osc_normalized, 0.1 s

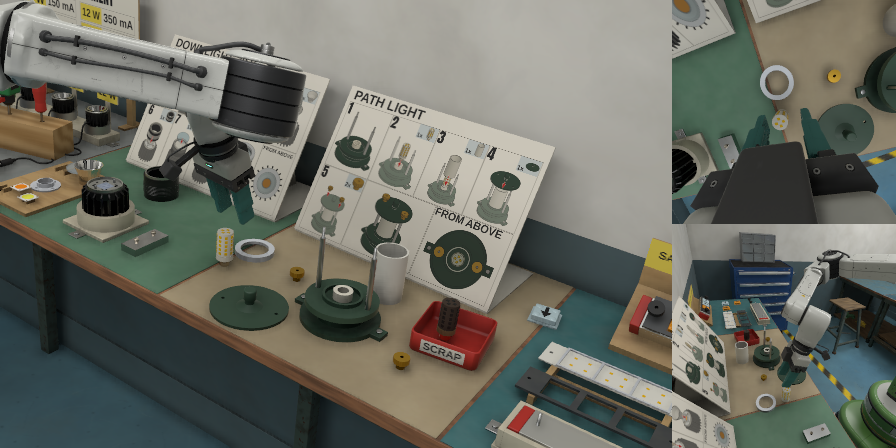R 775 -137 962, 31 -9 -95, -28 -96 0, 46. Camera -275 -771 1552, 83 35 -44, 43 -90 10

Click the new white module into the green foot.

[-0.009, 0.019, -0.008, 0.000, 0.000, 0.000, 0.01]
